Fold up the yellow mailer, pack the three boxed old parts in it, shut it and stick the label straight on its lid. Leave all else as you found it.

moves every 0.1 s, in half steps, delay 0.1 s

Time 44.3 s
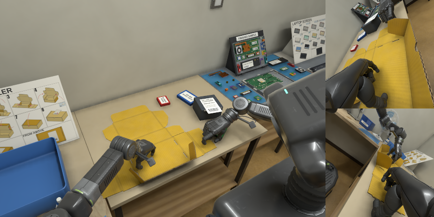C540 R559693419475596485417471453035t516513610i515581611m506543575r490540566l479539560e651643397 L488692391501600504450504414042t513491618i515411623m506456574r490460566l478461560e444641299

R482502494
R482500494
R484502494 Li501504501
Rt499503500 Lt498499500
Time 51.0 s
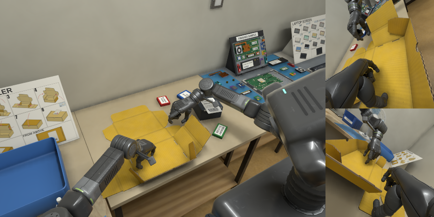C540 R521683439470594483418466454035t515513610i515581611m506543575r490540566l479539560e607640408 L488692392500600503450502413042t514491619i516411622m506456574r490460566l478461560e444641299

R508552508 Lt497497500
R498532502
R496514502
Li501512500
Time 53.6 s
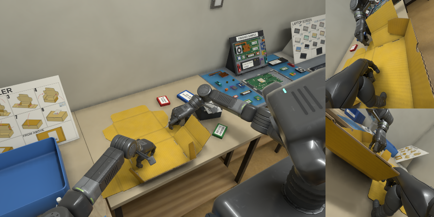C540 R522691440474595485417470453036t516512610i515581611m506543575r490540566l479539560e604643407 L488692392501600503450503414037t511488619i516415622m506456574r490460566l478461560e444641299

R482468490
R480470490 Li500502502
R478470490 Lt499502501i500501501
R478472490t500505499 Li500500501
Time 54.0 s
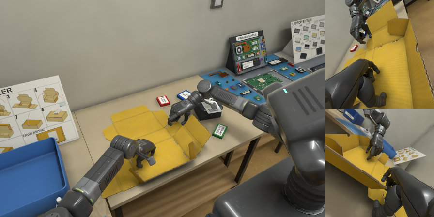C540 R520684439474595485417470453036t515512610i515581611m506543575r490540566l479539560e605641408 L489692392501600504450504414037t510487619i515415623m506456574r490460566l478461560e444641299

R482480492 Lt500503501
R488492496 Li501499501
Lt499504501
Li500498500
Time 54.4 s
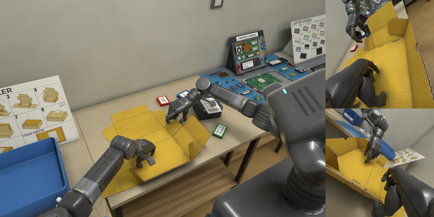C540 R518680438474595485417470453033t515514609i515581611m506543575r490540566l479539560e605640408 L488692392501600504450504414037t511487619i515415623m506456574r490460566l478461560e444641299

Rt500502500 Lt499505501i500497500
R496506500
R512524508t500501501 Li500497500
R528544516t499501501 Li500496501
R526558516 Lt501506501
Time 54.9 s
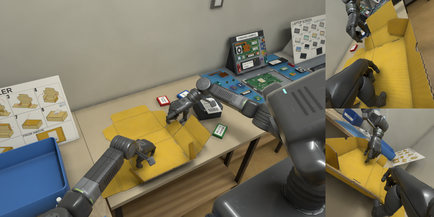C540 R519682438474595485417470453034t515514609i515581611m506543575r490540566l479539560e605641408 L488692392501600503450503414037t511487618i515414622m506456574r490460566l478461560e444641299

R512558510t500500501 Li500496501
R498540500t501498500 Lt501507501i500495501
R490516496 Lt499506502
R476496490 Li499494501
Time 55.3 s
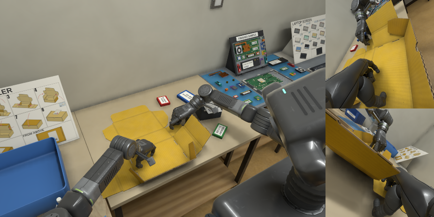C540 R522692440473595484417469453033t515514610i515581611m506543575r490540566l479539560e604644406 L488692392501600504449504414037t511487618i516414622m506456574r490460566l478461560e444641299

R464486482t500500499i500499499 Lt501506501i499493501
R460470484t500503500i500496500m500500499l500500499 Lt498507501
R462456490t500502498i500498497 Lt501507501i499493501
R458452492t500503500i500497499e482474508 Li499492501
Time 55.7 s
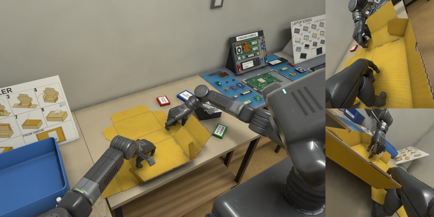C540 R516688437473595485417469453033t516514610i515579611m506544574r490540566l479539560e601643406 L488692392501600504449504414037t511487618i515414622m506456574r490460566l478461560e444641299

R452460490t500509499i501492498m500500497r500500498l500500498 Lt498507501
R444474486t501516498i502486497r500500497l500500497 Lt500507501i499491500
R440490482t501518497i502485496m500500497l501500497 Lt498506501i499490500
R442508480t501515496i502488496m500500497r500500497l501501497 Lt500506501
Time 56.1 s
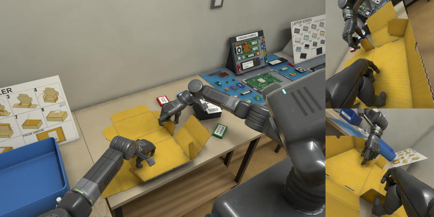C540 R507681434473595485417469453022t516521609i517571608m506544572r491540564l479539558e596640407 L488692392501600504449504414037t510487618i515414623m506456574r490460566l478461560e444641299

R446520478t500505499i500498500m500500497r500500497 Lt498506501i499490500
R458526482t500490499i498509502m500499503r500500502l500500502 Lt499506500i499489500
R474522490t500485499m500499504r500500502l500500502
R508502508t501485500i499508501m500500505 Lt500507501
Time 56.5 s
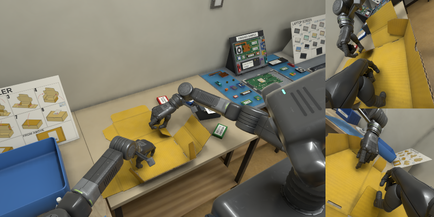C540 R497684429473595485417469453008t517531607i518564606m506543569r491540562l479540555e587640404 L488692391502600504449504414037t510486618i515413622m506456574r490460566l478461560e444641299

R538482526t501494499i500501500r499500502l500500502 Lt499506501
R554482534504500492500t501499499i500498500 Lt500506501i499489500
R552496532510500482500t499500500r500500502l500499502
R538504526510500480500t500506500i501493500e520474512 Lt499506500
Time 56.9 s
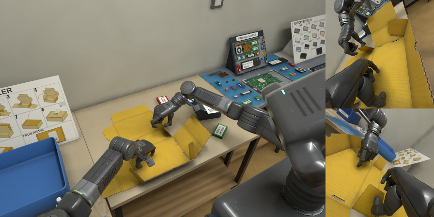C540 R502682433475596486417471453023t518519606i517570607m506543574r490540565l479539558e591639406 L488692391502600504449505414037t510487618i515413622m506456574r490460566l478461560e444641298

R524504520508502482500t500510501i501490500 Lt500506500
R512502512506500488500i501495500 Lt500507500i499488499
R506504506506500490500t500509500i500495500 Lt501507500
R502504506504500492500t500507500i500497500
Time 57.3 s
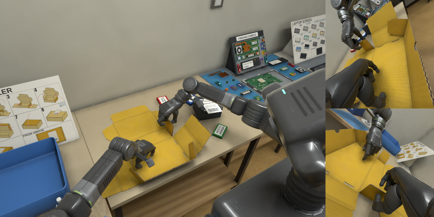C540 R509683437488599493414486451010t517528607i518562608m506543574r491540566l479539559e593635408 L488692391502600505449505414039t510488617i515412622m506456574r490460566l478461560e444641298

R502502506504500492500t500500499i500497499 Lt502508501
R500502504504500492500t500502497i501492496m500500498r500501498l500501498 L498538496
R502504504504500492500t501509494i503486492m500500497r500500497l501500497 Lt503508501i499488500
Rt502518491i504482489m500500497l501500497 Lt504508501
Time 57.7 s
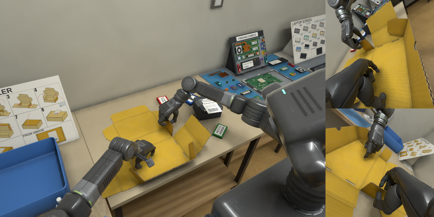C540 R509683437493600496413492451004t517531605i519556606m506543573r491540565l479539558e592633408 L488692391502600505449505414041t510489616i515411622m506456574r490460566l478461560e444641298

R500500504t502514493i503488493m500500497r500500497l501500497 Lt504508501i500490501
Rt500502501i498511506m500500502r499500502l500500502 Lt504508501
Ri499504505 Lt505507501i500493501
Rt501509496i501496500m500499500r500500501l500500502 L498540492t505507500i500494500
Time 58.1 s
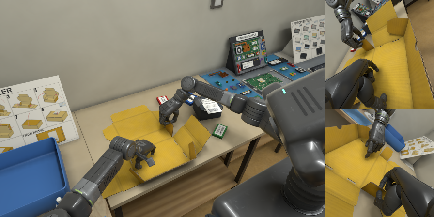C540 R510683438495600497413494451000t518534605i520550603m506544572r490540562l479539556e592633408 L488692392501600505449505414045t512492617i515408622m506456574r490460566l478461560e444641298

Rt502516490i503485491m500500497r500500497l500501498 L498540492
Rt502519488i503484488r500500497l501500497 Lt505507500i500495500
Rt502521487i502485490m500500497r500500497l501500497 Li500497501
Rm500500497r500500497l500500498
